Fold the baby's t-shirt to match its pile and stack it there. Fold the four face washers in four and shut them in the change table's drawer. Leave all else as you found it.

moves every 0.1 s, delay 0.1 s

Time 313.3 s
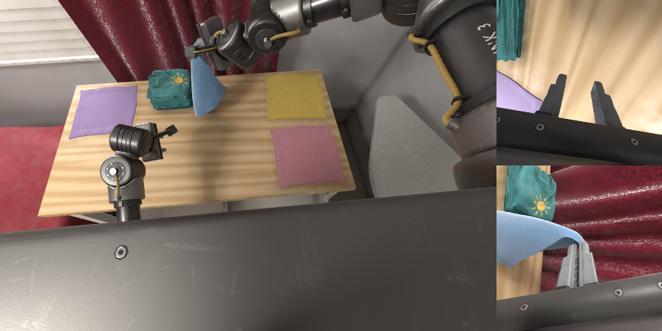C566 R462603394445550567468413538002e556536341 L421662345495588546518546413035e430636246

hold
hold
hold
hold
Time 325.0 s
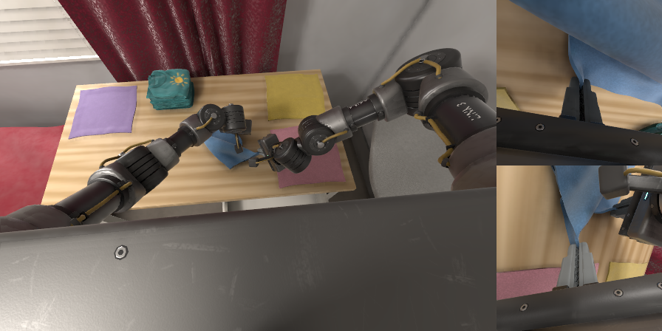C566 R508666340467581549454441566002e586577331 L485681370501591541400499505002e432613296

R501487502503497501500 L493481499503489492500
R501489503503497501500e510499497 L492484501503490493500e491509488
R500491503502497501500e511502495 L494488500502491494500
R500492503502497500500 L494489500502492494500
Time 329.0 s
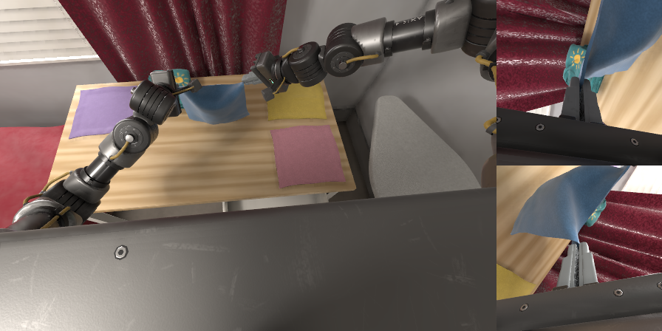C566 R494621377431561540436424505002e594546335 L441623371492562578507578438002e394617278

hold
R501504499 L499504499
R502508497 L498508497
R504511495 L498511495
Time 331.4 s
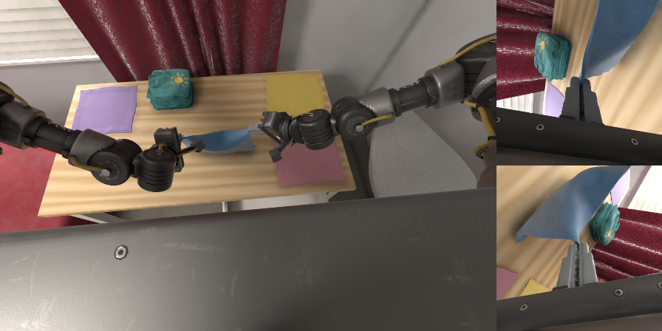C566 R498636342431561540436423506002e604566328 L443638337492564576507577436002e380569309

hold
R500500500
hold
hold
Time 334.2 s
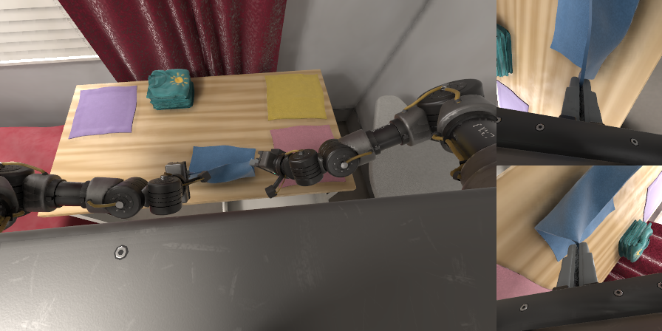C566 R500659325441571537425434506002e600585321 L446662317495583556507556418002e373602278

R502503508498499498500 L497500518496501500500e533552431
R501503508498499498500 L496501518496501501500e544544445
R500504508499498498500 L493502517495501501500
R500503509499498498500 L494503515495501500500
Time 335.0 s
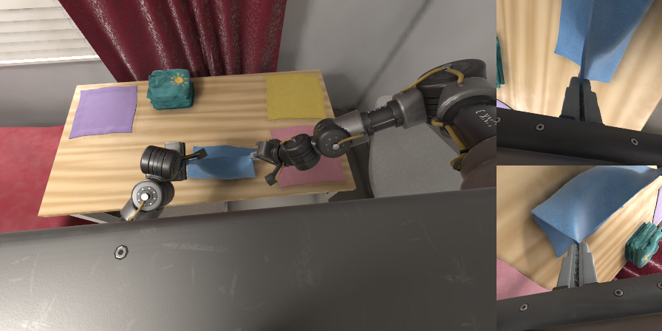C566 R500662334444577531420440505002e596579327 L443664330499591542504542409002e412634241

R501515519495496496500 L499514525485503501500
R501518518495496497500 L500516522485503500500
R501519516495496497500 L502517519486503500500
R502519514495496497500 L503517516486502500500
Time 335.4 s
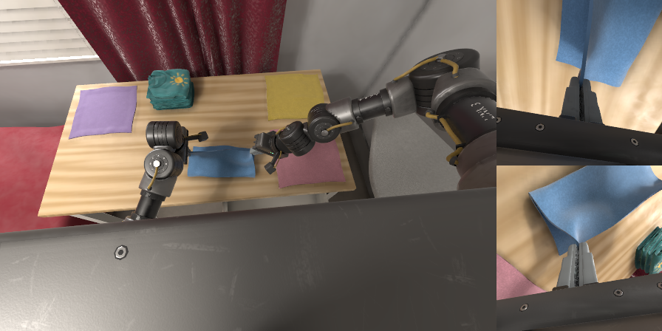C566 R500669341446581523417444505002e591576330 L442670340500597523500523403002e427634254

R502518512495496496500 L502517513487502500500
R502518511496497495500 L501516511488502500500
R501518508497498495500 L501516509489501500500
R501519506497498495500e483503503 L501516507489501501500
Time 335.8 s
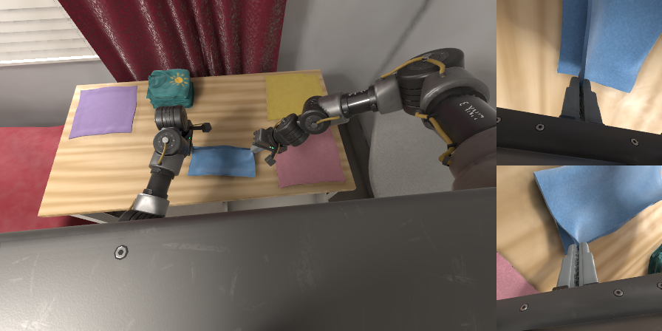C566 R501676346449585515414448504002e585577331 L443677346500600505497505400002e433631267

R501514503497499496500e485502503 L501513504491501501500
hold
R500501500
hold
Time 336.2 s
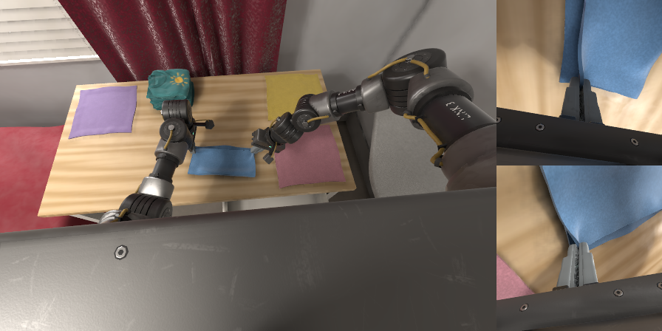C566 R501682348454588511412453504002e580578332 L444682348499600493496493400002e435627275

hold
hold
R500500504500500499500 L500501501504500500500
R500500506500500498510 L500500502507500499514
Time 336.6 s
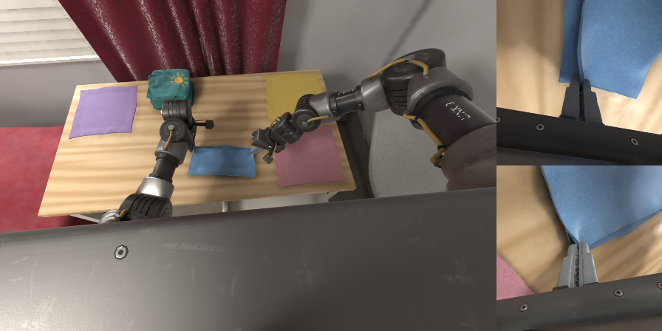C566 R501682348454588511412453504002e580578332 L444682348499600493496493400002e435627275

R502501504500500494500 L500500504506500499500
R504501500500500490522 L500499508503500500531
R506502500500500489500 L501500511
R507502501499500489508 L501500512500500500523
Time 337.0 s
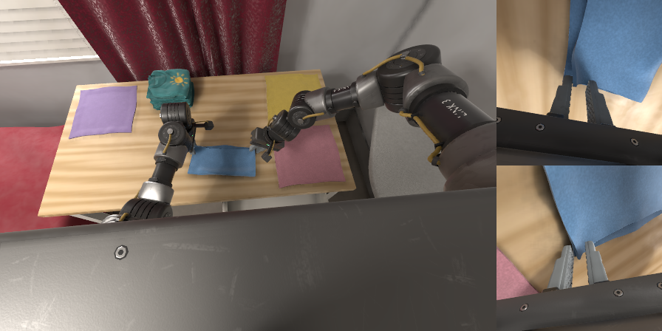C566 R502682349460591511409460504024e576577334 L444682350500600500496500400027e435628273

R507502500499500490500 L500500511
R506500500500500492500 L500500509
R504500499500500495500 L500499505
R501499499 L500498501
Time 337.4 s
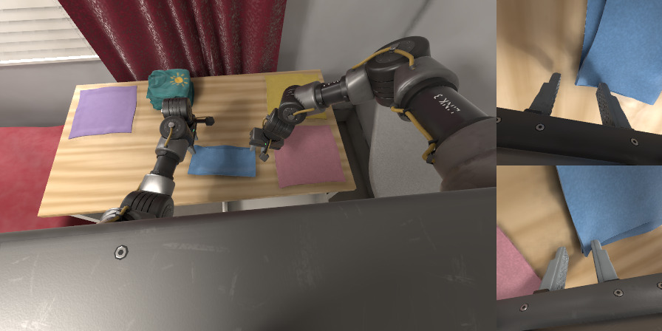C566 R505683349473596510404472505032e570574335 L444682354500600500496500400050e436626277

R499493499500500501500 L500492500
R500486500500500504500 L500486500
R505480501500500506500 L500481500
R510478500500500507500 L500481500
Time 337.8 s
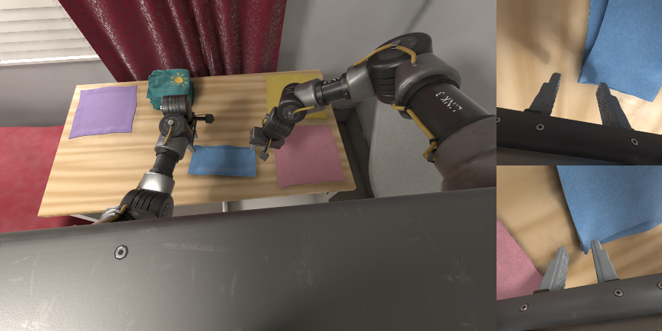C566 R505680349472596510404472504032e572573336 L444679354500600500496500400050e436626277

R514482498501500506500e530488498 L499486498501496500500
R517488496502501505503e529492496 L497492496503492499497
R518492495503501504500e528495494 L495496495504490499500
R519493494503501504504e529497492 L494497495504490499500
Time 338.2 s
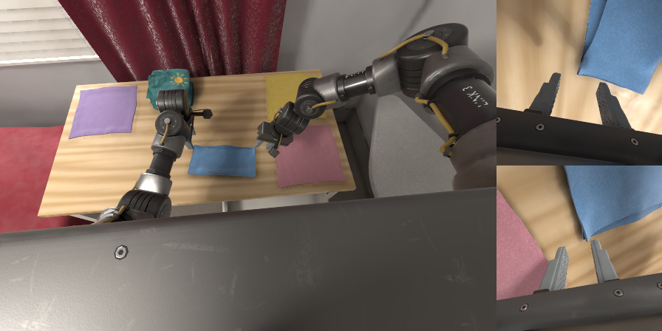C566 R510673349465593512407464504033e583568335 L443673354500600502501502400050e434627276

R518492494503501504500 L495497496504490499500
R518493494503502504500 L495498495504490499497
R518492494503502504500 L495497496505490499500
R519493494503501503503 L495497495505490500500
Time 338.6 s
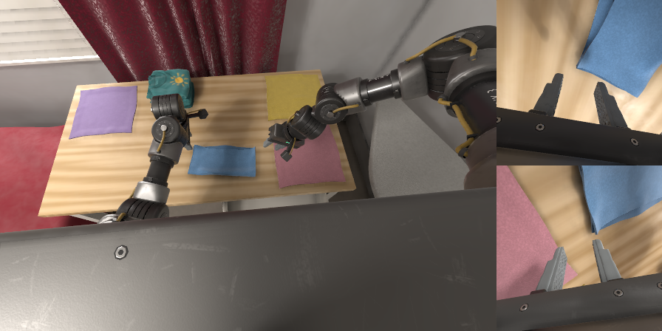C566 R518670347460590517409459505037e594567332 L441673352501600508516508402044e433629272

R518492494503501503500 L495497495504490500500
R518492494503501504500 L495497495504490499497
R518492494503501504500 L495497496504489499500
R519492495503501504503 L495497496504489499500
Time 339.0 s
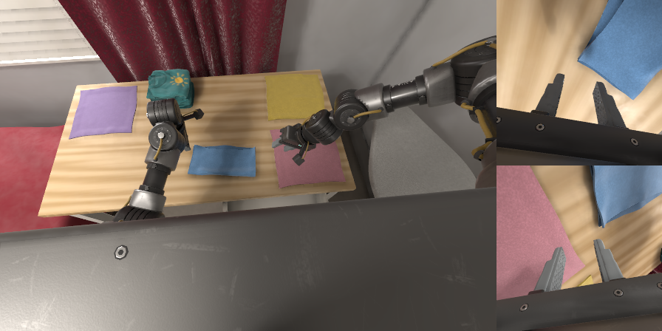C566 R525667344456587521411455504040e605567327 L439671350500599514529514405041e431631267

R518492495503502504500 L495497496504490499500
R518493494503502504500 L495497495505490499497
R518493494503501504500 L495497495505490499500
R518493494503501503500 L495497495504491499500
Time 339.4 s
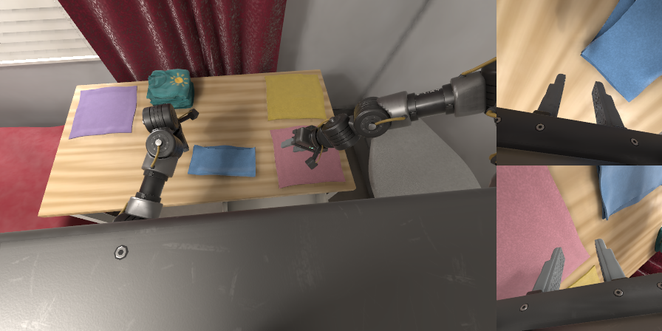C566 R532664342452584526414450504043e616566320 L437670348499598520543519412038e428632263

R511495497 L497498497502494500500
R504498499500501501503
hold
R500500501500500500500
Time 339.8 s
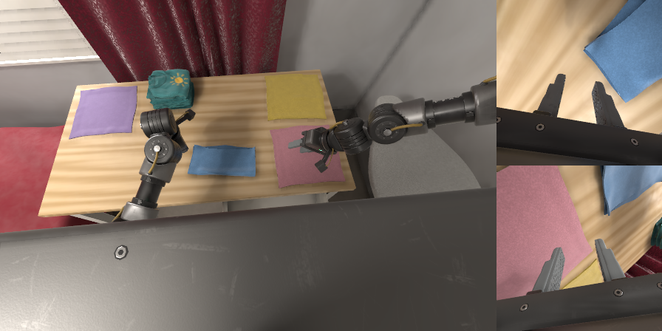C566 R537662341450582528415447504043e622566316 L436669347497597524551522417038e425633261

hold
hold
hold
hold
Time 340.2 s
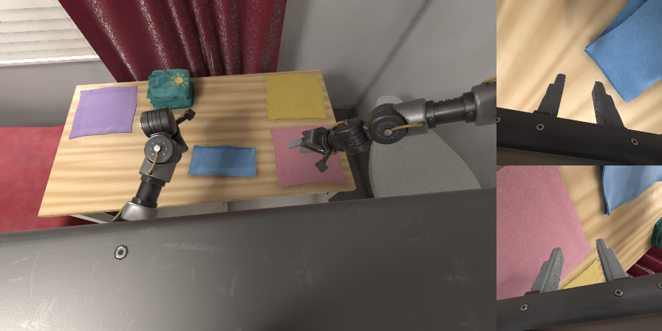C566 R537662341450582528415447504046e622566315 L436669347497597524551522417038e426633261

hold
hold
L499500500
hold
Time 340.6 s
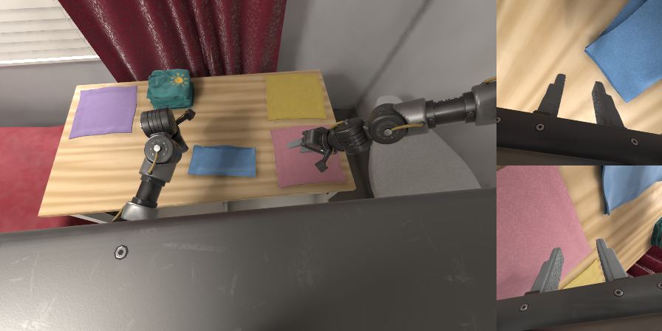C566 R537662341450582528415447504046e622566315 L436669347497597524551522417038e426633261

hold
hold
L502501500500496498500
L504502500501492496500
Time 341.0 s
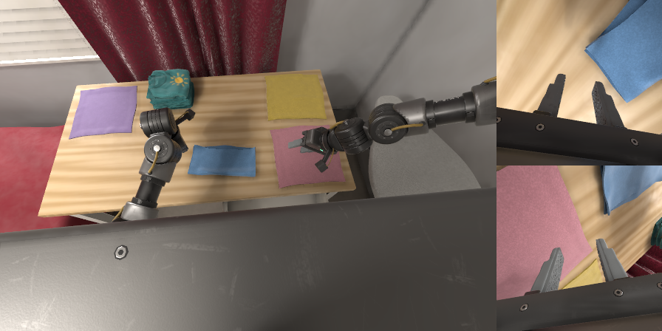C566 R537662341450582528415447504046e622566315 L436669347497597524551522417038e426633261

L505502499501489495500
L505502499501489495500
L505503499501489495500
L504504499501489494500
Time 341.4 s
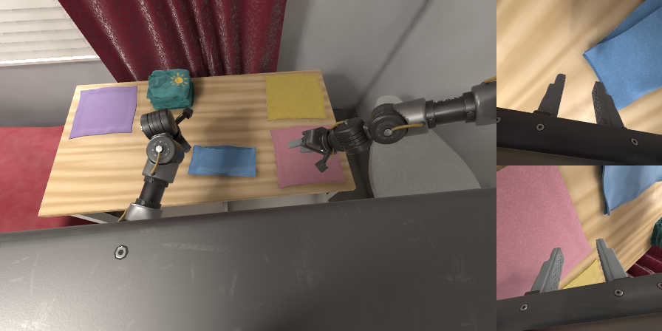C566 R537662341450582528415447504046e622566315 L438670347501597525564519426038e428633260

L504504499500489495500
L504504499500489495500
L504504499501489495500
L503504498501490495500
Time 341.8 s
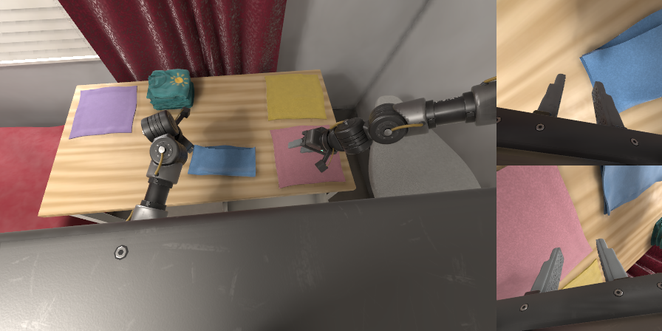C566 R537662341450582528415447504046e622566315 L439672347504597526576514437038e433633259

hold
L501500499500498499500e502502496
L500500500e500502494
Le501502493
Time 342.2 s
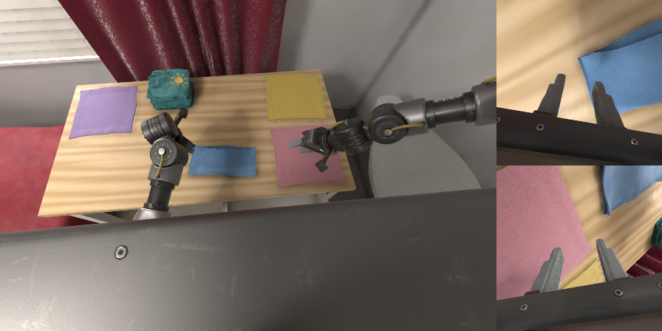C566 R537662341450582528415447504046e622565315 L440672346505596527581512442038e435634258

hold
hold
hold
Le505500498
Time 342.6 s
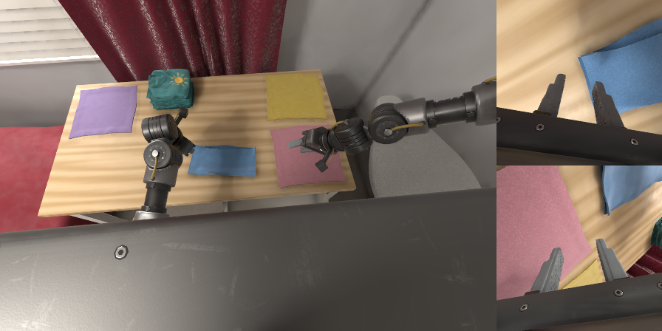C566 R537662341450582528415447504046e622565315 L440672347505596527581512442038e436634256

hold
hold
Le505499504
hold
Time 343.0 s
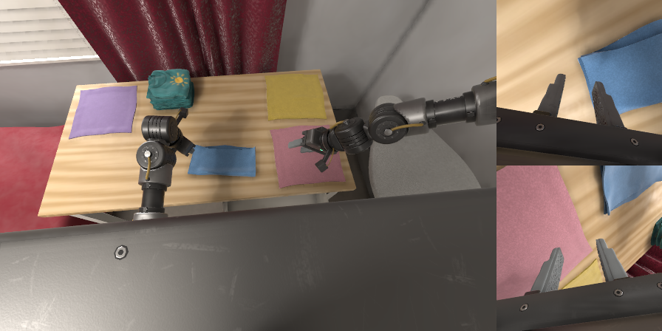C566 R537662341450582528415447504046e622565315 L440672347505596527581512442038e437634255

Le504498509
Le503497510
Le502497511
L501502499500496498500
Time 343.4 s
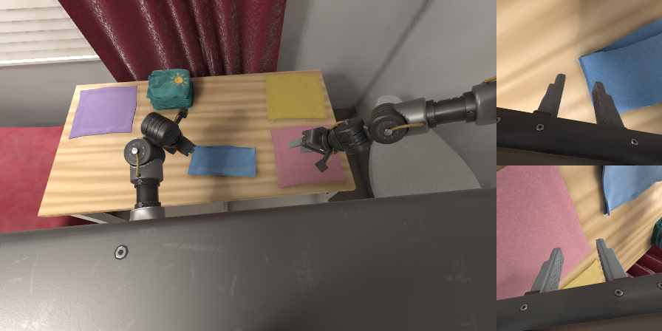C566 R537662341450582528415447504046e622565315 L440672346505596527581512442038e438633258

L502503499500492496500
L503504498500490495500
L504505498501490495500
L503505498501489495500
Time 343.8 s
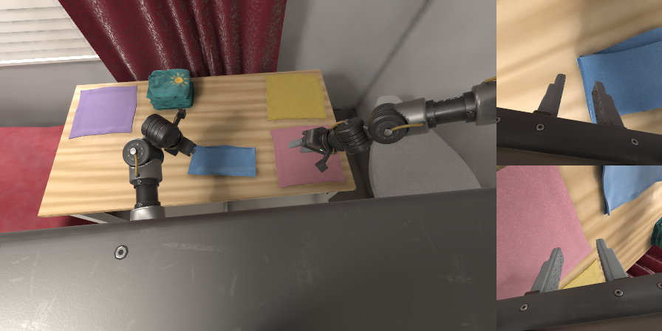C566 R537662341450582528415447504046e622565315 L441674346507596528587508451038e438633258

L503505498501489495500
L503505498500489494500
L503506497499489493500
L503506497498489493500
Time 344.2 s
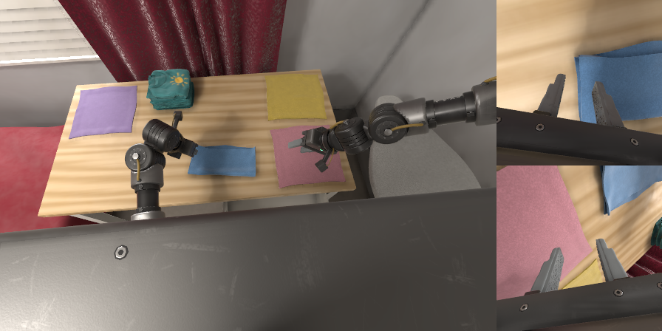C566 R537662341450582528415447504046e622565315 L442676345510595530594501465038e438634255

L503506497498489493500
L502507497498489493500
L501508497498489493500
L502508497498489494500
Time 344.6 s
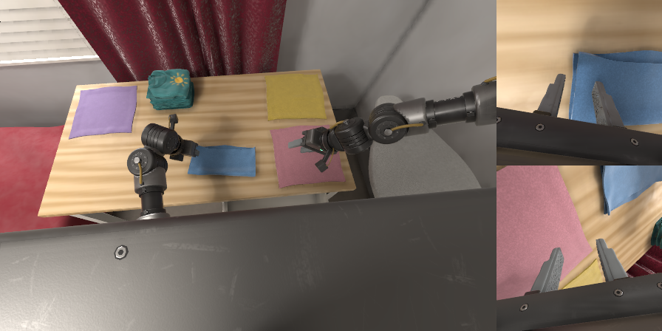C566 R537662341450582528415447504046e622565315 L443679344515595529598490480038e443634254

L502507497499490494500e504500498
L501505498499493496500e502500500
Le501500501
L500500500500499499500
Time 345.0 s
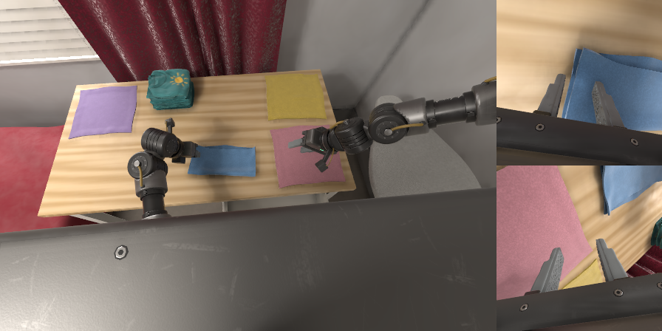C566 R537662341450582528415447504046e622565315 L444681343518594529598483493038e445634253

hold
hold
L500504499
L501508499
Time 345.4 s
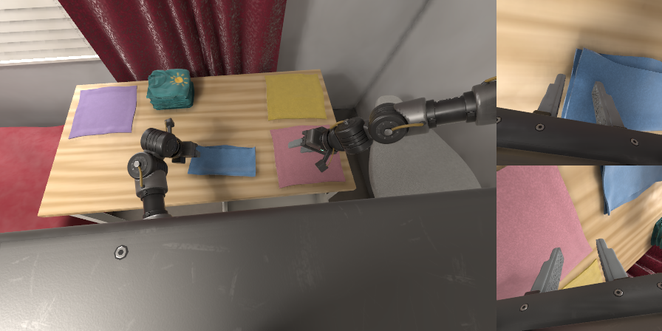C566 R537662341450582528415447504046e622565315 L444681343519594529598483493038e445634253

L501510498
L500509498
L500506499
L501502500500500500494
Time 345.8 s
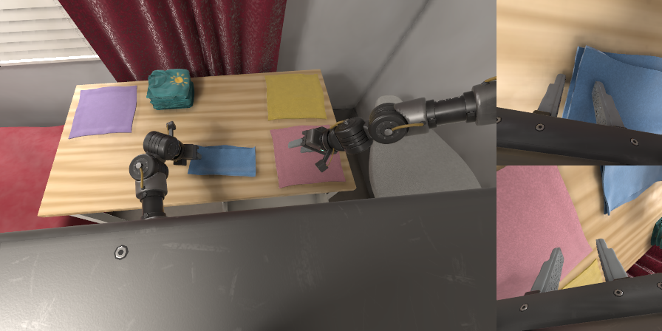C566 R537662341450582528415447504046e622565315 L444685343519594530598483493038e443634252

L502502500500500499500
L502502500499500498500
L502502500500500498500e499499504
Le490500505
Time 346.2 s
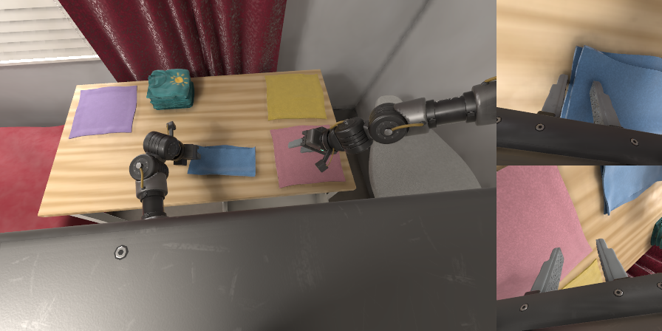C566 R537662341450582528415447504046e622565315 L444685343520594529598482493033e443634252

Le484500505
L502502500499501499495e482500507
L503502500499501498500e482500509
L503502500500500496495e493499508
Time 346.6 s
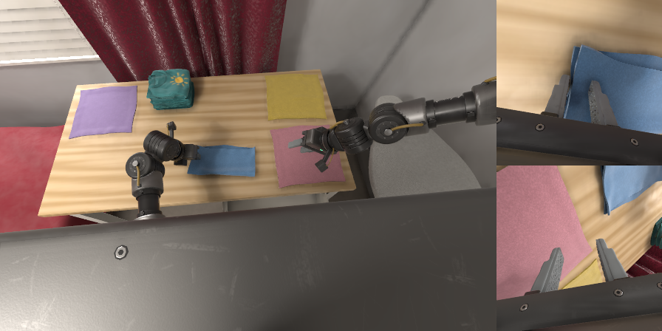C566 R537662341450582528415447504046e622565315 L445685343520594529598481493027e440634254

L503502500500500494500e507498506
L504502500500500494495
L505502500499500494500
L505502500499500493500
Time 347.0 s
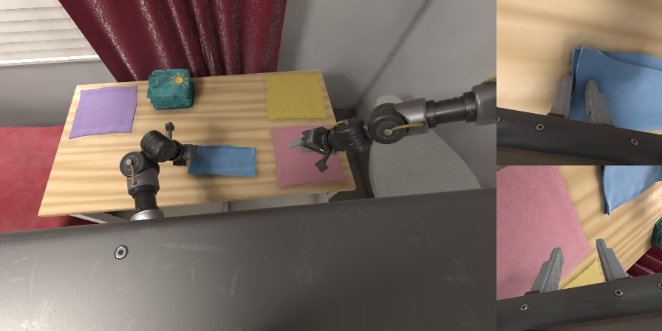C566 R537662341450582528415447504046e622565315 L445685343526592529597475493019e440634256

L505502500e498498508
Le480501504
Le468502502
Le465501502
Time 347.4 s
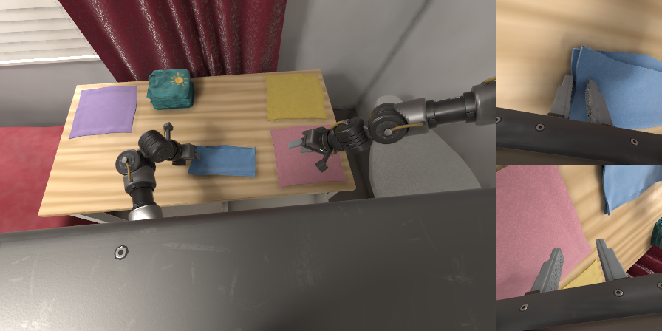C566 R537662341450582528415447504046e622565315 L446684343530591529595471494019e439633259

Le464499502
L503502501500501498500e462497503
Le462495503
Le462494504
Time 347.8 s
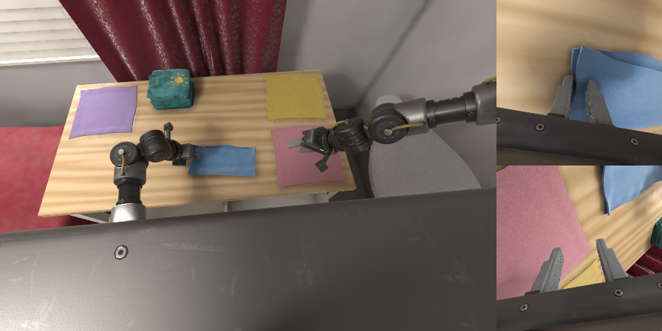C566 R537662341450582528415447504046e622565316 L446684343530591529595470493019e425633260

Le462492505
Le463491507
L503503501500500498496e467490507
L504503501500500495500e478493505
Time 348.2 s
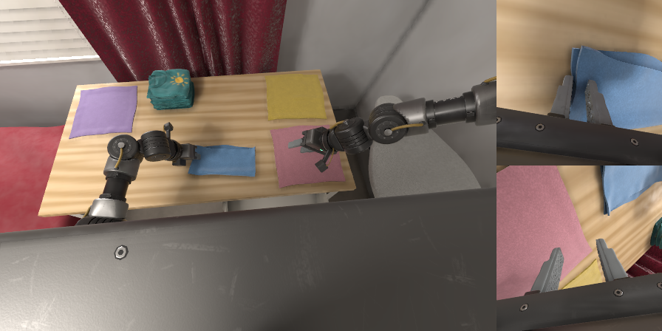C566 R537662341450582528415447504046e622565316 L446684343531591528595470493019e410630262

L505503501499501492492
L505502501499501491500
L505502501500500492497
L506502501
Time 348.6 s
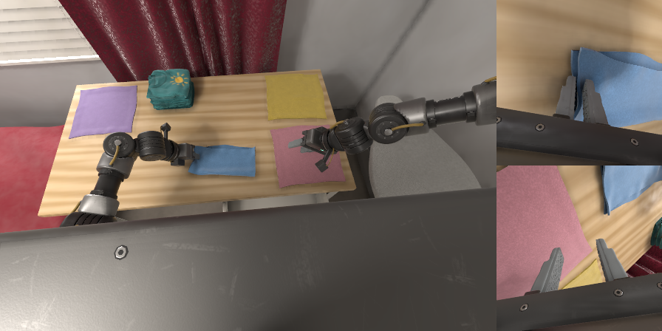C566 R537661341450582528415447504046e623565315 L447684342539588527592461493008e404628264

L505502501500500498492
L505502500500501499500
L503501501
hold
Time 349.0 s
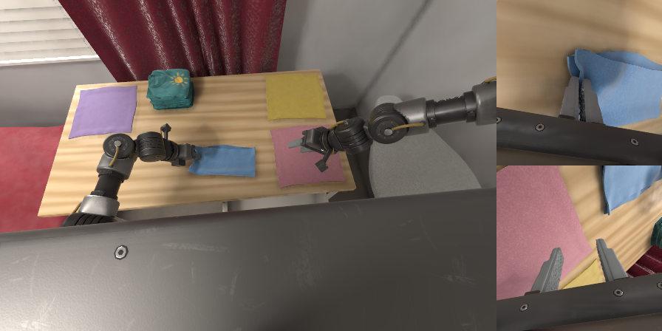C566 R537661341450582528415447504046e622565315 L448684342541587527591459493004e404628263

hold
hold
L501495500
L502489500
L503482500
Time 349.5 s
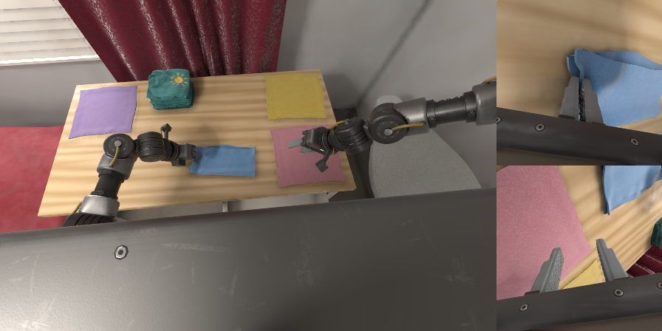C566 R537661341450582528415447504046e622565315 L448684342542587527591459493004e404628263

L504480501e496496507
L503486500e495496506
hold
L500499500
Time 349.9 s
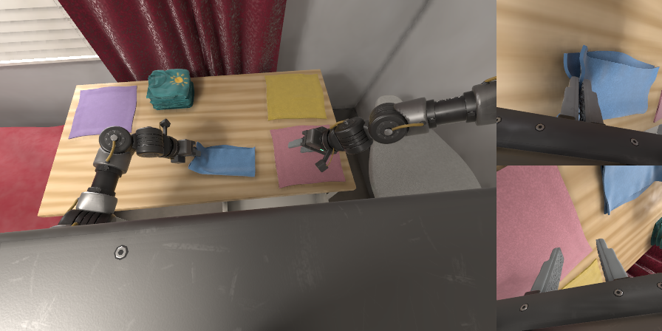C566 R537661341450582528415447504046e622565315 L449677342541587528591459493004e403627265

hold
hold
hold
L507488500503500503500e494497502
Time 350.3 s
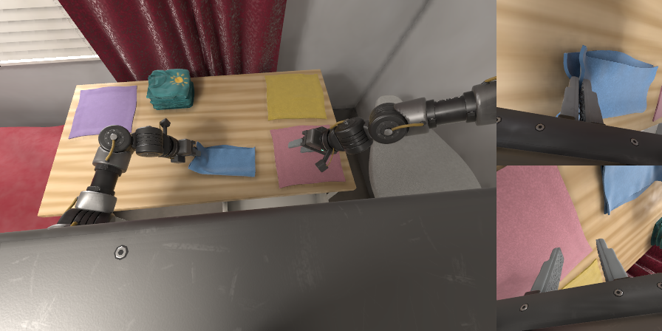C566 R537662341450582528415447504046e622565315 L450677342541587527591459493004e403627265

L515478500505500506500e490493507
L520474499506501507500e491492512
L521478499506501507500e496492514
L522483500504501507500e501492518
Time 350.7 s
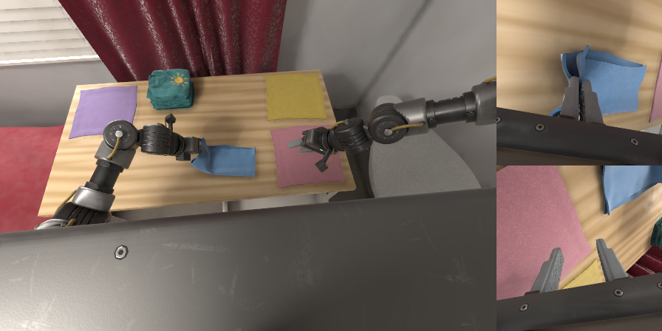C566 R537662341450582528415447504046e622565315 L455669342535588533594467490004e400625268

L524487500503500507500e506491522
L525490500502499506500e510491525
L525491500502498506500e513491527
L525493501502498506500e516490527
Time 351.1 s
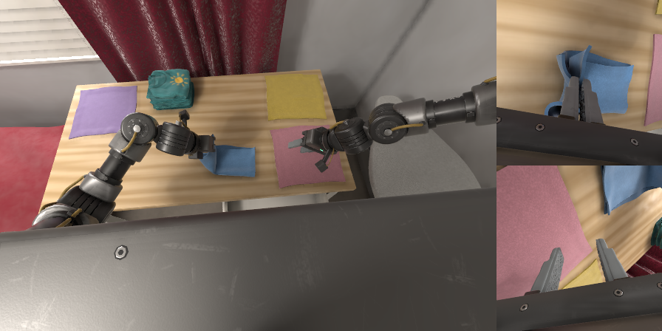C566 R537662341450582528415447504046e622565315 L465664342526589537596476490004e402621276

L526496501502499507500e519489527
L526500500501499506500e522488526
L526503500500499506500e524489525
L525507500499498505500e525491522
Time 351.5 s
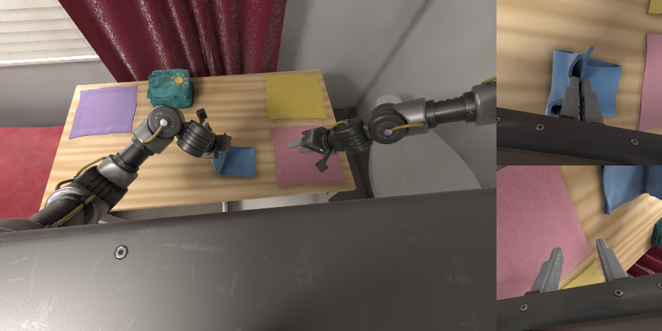C566 R537662341450582528415447504046e622565315 L475663342518590539598484491004e408617286

L525509501499498505500e528494517
L524512500499498505500
L523513500499498505500
L520515499499499505500e525503500
